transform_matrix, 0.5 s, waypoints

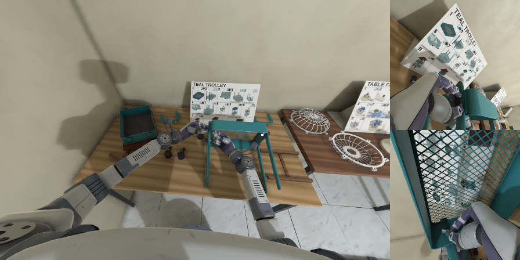R 578 -55 146, 30 84 45, 87 -5 -48, 0, tips 16 39 124, 16 52 126, 7 44 64, -10 42 58, -21 41 52. L 584 -12 161, 0 -100 0, -97 0 25, 14, tips 15 -30 124, 24 -60 126, 6 -60 125, -10 -43 56, -22 -42 51. Base. Head 5 49. Camera 128 7 679, 65 5 -76, 8 -100 0
right matrix: 0.386 0.874 0.295 0.578 -0.533 -0.050 0.845 -0.055 0.753 -0.484 0.447 0.146; gripper: 0.000; thumb: 0.016 0.039 0.124; index: 0.016 0.052 0.126; middle: 0.007 0.044 0.064; ring: -0.010 0.042 0.058; little: -0.021 0.041 0.052
left matrix: 0.253 -0.968 -0.003 0.584 -0.005 0.002 -1.000 -0.012 0.968 0.253 -0.005 0.161; gripper: 0.014; thumb: 0.015 -0.030 0.124; index: 0.024 -0.060 0.126; middle: 0.006 -0.060 0.125; ring: -0.010 -0.043 0.056; little: -0.022 -0.042 0.051
base: 0.000 0.000 0.000
head: 0.082 0.859

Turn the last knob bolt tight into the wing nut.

right matrix: 0.386 0.874 0.295 0.578 -0.533 -0.049 0.844 -0.055 0.752 -0.483 0.447 0.147; thumb: 0.017 0.045 0.123; index: 0.017 0.045 0.123; middle: 0.007 0.045 0.065; ring: -0.010 0.042 0.057; little: -0.022 0.041 0.053
left matrix: -0.352 -0.936 -0.002 0.583 0.008 0.000 -1.000 -0.011 0.936 -0.352 0.007 0.161; gripper: 0.000; thumb: 0.016 -0.042 0.121; index: 0.022 -0.052 0.124; middle: 0.006 -0.056 0.123; little: -0.021 -0.041 0.051
head: 0.083 0.859
